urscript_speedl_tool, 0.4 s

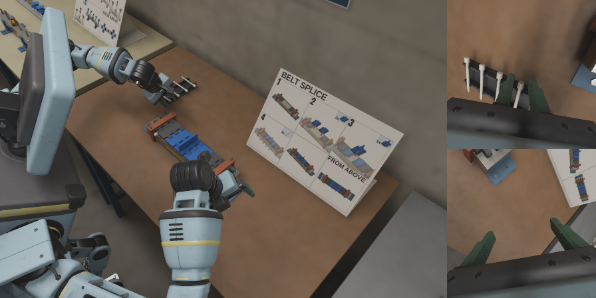R 22 749 448, 44 87 21, 83 -49 28, 100. L -220 881 1001, 31 90 32, -64 44 -62, 26. Base. Camera 1789, 0 76 65, 100 0 0

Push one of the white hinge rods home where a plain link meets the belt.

speedl(in_tool([0.000, 0.000, 0.000, 0.00, 0.00, 0.00]), a=5) # right
rq_move(24) # right
speedl(in_tool([0.001, -0.001, -0.001, 0.00, 0.00, 0.00]), a=5) # left
rq_move(255) # left
set_base([0.000, 0.000, 0.000])
